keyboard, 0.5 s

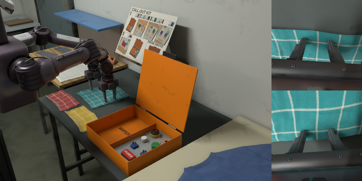R -200 843 1577, 0 100 0, 85 0 52, 50. L -307 846 1750, 0 100 -1, 86 1 52, 49. Base. Camera 1646, -2 45 89, 100 6 0

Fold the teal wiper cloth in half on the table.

R> d1 f7 s1 e1 L> d1 f6 w3
